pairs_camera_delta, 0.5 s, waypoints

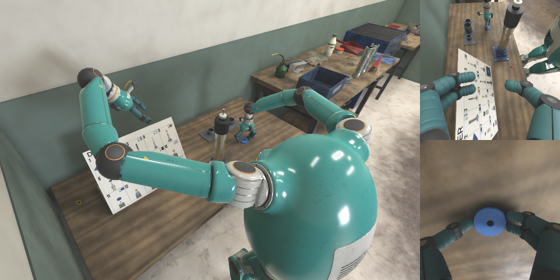R 213 2 1405, -5 76 65, 90 -25 37, 54, tips 0 -37 134, 12 34 134, -12 34 134. L -246 -95 869, 51 38 78, 53 57 -62, 45, tips 0 32 130, 12 -30 131, -12 -30 131. Base. Camera 921, 5 -75 -66

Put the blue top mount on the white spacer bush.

R: position x=+1 y=+3 z=+2 rotation rx=+0.0 ry=+0.1 rz=-0.1 grip=-8 thumb thumb_x=+0 thumb_y=+3 thumb_z=+1 index index_x=+0 index_y=-5 index_z=-3 middle middle_x=+0 middle_y=-2 middle_z=-3 | L: position x=+0 y=-1 z=+0 grip=+1 thumb thumb_x=+0 thumb_y=+0 thumb_z=+1 index index_x=+0 index_y=-1 index_z=+0 middle middle_x=+0 middle_y=+0 middle_z=+0 | base forward=+0 left=+0 turn_left=+0.0
